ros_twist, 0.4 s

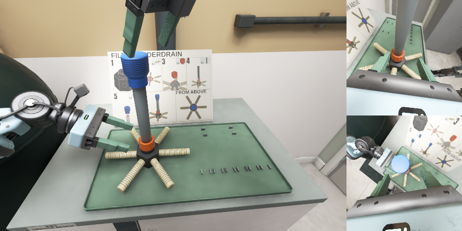R 531 8 365, 34 36 -87, 73 -68 1, 80. L 532 89 131, -1 -88 -47, -100 2 0, 72. Base. Head -6 37. Camera 213 -8 432, 80 -8 -60, -10 -100 0

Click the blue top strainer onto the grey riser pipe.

right_twist: {linear: {x: -0.034, y: -0.152, z: 0.017}, angular: {x: 0.00, y: 0.00, z: 0.00}}
right_gripper: {position: 0.080}
left_twist: {linear: {x: -0.136, y: 0.067, z: 0.094}, angular: {x: 0.00, y: 0.00, z: 0.00}}
left_gripper: {position: 0.072}
cmd_vel: {linear: {x: 0.000, y: 0.000}, angular: {z: 0.000}}
head: {pan: 0.00, tilt: 0.00}
